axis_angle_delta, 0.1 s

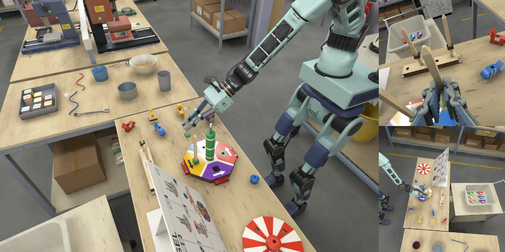R 701 7 140, 80 0 -59, 0 -100 0, 9. Base. Camera 915 628 743, -24 -69 -68, -93 36 -3

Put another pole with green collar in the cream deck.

position: -5.3 1.6 -0.2; rotation: -0.25 0.95 -0.19 0.2; gripper: 0.0
base: 0.0 0.0 0.0
